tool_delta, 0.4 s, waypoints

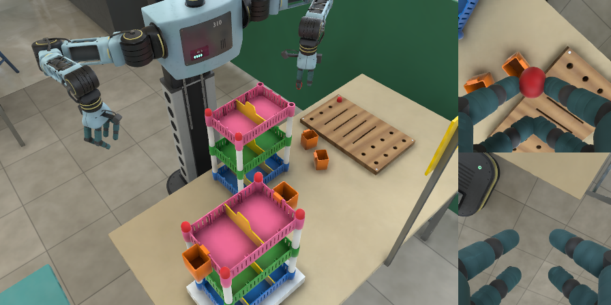R -418 818 823, 0 100 0, -40 0 -92, 23, tips 19 -20 131, 19 20 131, -19 20 131, -19 -20 131. L 236 881 1150, 1 100 0, 22 -1 97, 15, tips 19 13 130, 19 -18 131, -19 -6 127, -19 4 127. Base. Camera 1144, -4 74 68, 100 5 0

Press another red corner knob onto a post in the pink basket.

R500501500500500500501t500500500i500500500m500500500r500500500 L601412405500501556486t500476488i500539475m500525482r500475482 B500500500
